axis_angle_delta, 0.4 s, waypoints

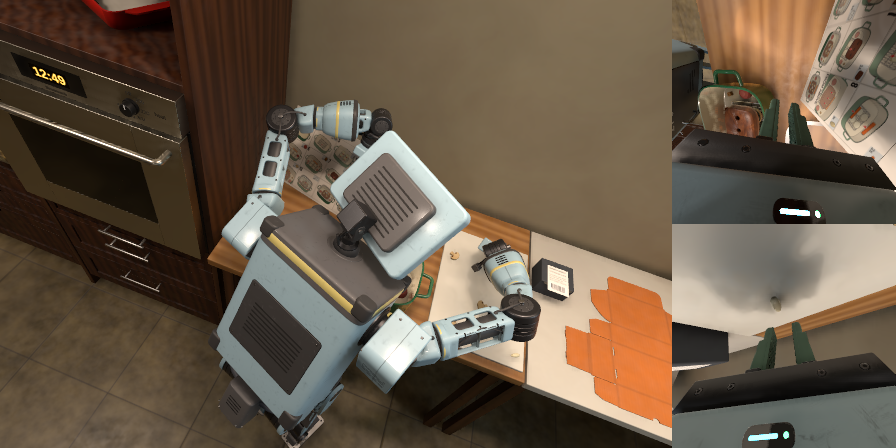R 741 -273 927, 70 4 -71, -6 100 0, 23. L 456 236 1114, -31 5 -95, 94 16 -30, 15. Base. Camera -431 -294 2081, 54 34 -77, 67 -73 15

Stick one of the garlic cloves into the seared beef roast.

right position: -0.5 -0.2 -3.7; rotation: -0.01 0.02 -1.00 1.1
left position: 0.0 0.0 0.0
base: 0.0 0.0 0.0
